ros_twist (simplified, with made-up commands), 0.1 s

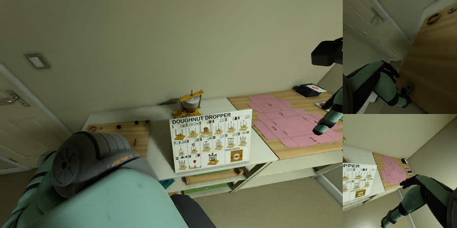R 404 10 482, 0 0 -100, 100 0 0, 81, tips 13 -10 103, 18 89 104, 3 90 105. L -234 637 37, 0 1 -100, 48 -88 -1, 19, tips 14 -17 91, 14 -62 92, 5 -37 63. Base. Head 52 41. Camera 68 67 655, 42 59 -69, 79 -61 -4

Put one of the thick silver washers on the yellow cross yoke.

right_twist: {linear: {x: 0.000, y: 0.000, z: 0.000}, angular: {x: 0.00, y: 0.00, z: 0.00}}
right_gripper: {position: 0.081}
right_thumb: {thumb_x: 0.000, thumb_y: 0.000, thumb_z: 0.000}
right_index: {index_x: 0.000, index_y: 0.000, index_z: 0.000}
right_middle: {middle_x: 0.000, middle_y: 0.000, middle_z: 0.000}
left_twist: {linear: {x: 0.000, y: 0.000, z: 0.000}, angular: {x: 0.00, y: -0.01, z: -0.03}}
left_gripper: {position: 0.019}
left_thumb: {thumb_x: 0.000, thumb_y: 0.000, thumb_z: 0.000}
left_index: {index_x: 0.000, index_y: 0.000, index_z: 0.000}
left_middle: {middle_x: 0.000, middle_y: 0.000, middle_z: 0.000}
cmd_vel: {linear: {x: 0.000, y: 0.000}, angular: {z: 0.00}}
head: {pan: 0.00, tilt: 0.00}
